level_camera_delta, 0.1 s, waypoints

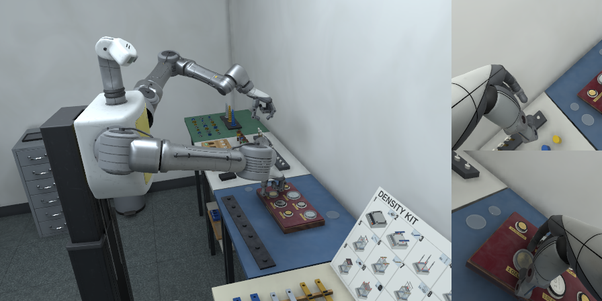R 148 813 1369, 2 100 4, 95 -3 32, 21, tips 16 24 120, 17 76 121, 7 48 68, -11 47 61. L 131 558 1590, 0 100 0, -100 0 -5, 14, tips 16 -29 123, 18 -72 124, 7 -47 80, -11 -44 71. Base. Camera 851, -3 40 91, 100 6 0

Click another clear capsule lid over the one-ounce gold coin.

R500498500499500501485t501507500i501495500m500500504r500499503 L502501501500500500501t500499500i501501500m500500500r500500499 B500500500
